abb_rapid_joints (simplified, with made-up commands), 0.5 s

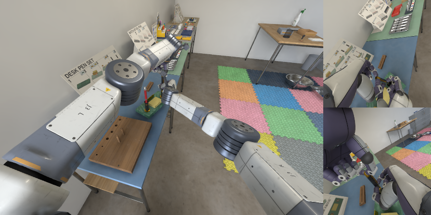R joints 69 -10 -80 39 0 -38 150, 798 154 896, 56 70 -43, 78 -62 0, 1, tips 17 35 107, 18 57 109, 6 46 63, -10 43 55, -22 42 50. L joints 94 -5 -109 15 78 -75 68, 794 153 953, -3 -3 -100, -70 -71 4, 0, tips 18 -35 106, 19 -57 108, 7 -43 69, -10 -40 61, -21 -40 56. Torso joints 632. Head 12 44. Camera 130 16 1348, 71 15 -69, 20 -98 0
T_ROB_R: MoveAbsJ [69.2,-9.7,-80.3,39.2,-0.2,-38.3,150.1], v10, fine, tool0;
T_ROB_R: g_MoveTo 1.3;
T_ROB_R: Set_thumb [17.3,35.1,107.2];
T_ROB_R: Set_index [18.3,57.5,108.6];
T_ROB_R: Set_middle [6.3,45.5,62.7];
T_ROB_R: Set_ring [-9.9,43.1,55.4];
T_ROB_R: Set_little [-21.8,41.7,50.4];
T_ROB_L: MoveAbsJ [94.1,-4.7,-109.5,14.6,78.2,-74.8,68.4], v10, fine, tool0;
T_ROB_L: g_MoveTo 0.0;
T_ROB_L: Set_thumb [17.9,-35.3,106.4];
T_ROB_L: Set_index [18.6,-57.3,108.1];
T_ROB_L: Set_middle [6.5,-43.4,69.0];
T_ROB_L: Set_ring [-9.8,-40.2,61.4];
T_ROB_L: Set_little [-20.9,-40.0,55.5];
Set_torso [632.3];
Set_head [11.8,43.7];

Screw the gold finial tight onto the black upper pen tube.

T_ROB_R: MoveAbsJ [69.0,-10.0,-80.4,38.6,-0.5,-38.0,150.4], v10, fine, tool0;
T_ROB_R: g_MoveTo 0.0;
T_ROB_R: Set_thumb [21.7,62.8,85.2];
T_ROB_R: Set_index [25.3,29.8,84.5];
T_ROB_R: Set_middle [6.3,45.5,62.3];
T_ROB_R: Set_ring [-9.9,43.1,55.3];
T_ROB_R: Set_little [-21.3,41.7,50.5];
T_ROB_L: MoveAbsJ [97.0,8.5,-108.5,37.2,78.9,-64.4,59.5], v200, fine, tool0;
T_ROB_L: Set_thumb [21.9,-61.6,86.7];
T_ROB_L: Set_index [25.5,-31.3,85.9];
T_ROB_L: Set_middle [6.6,-43.5,64.2];
T_ROB_L: Set_ring [-9.8,-41.1,56.9];
T_ROB_L: Set_little [-21.2,-40.8,52.3];
Set_torso [635.0];
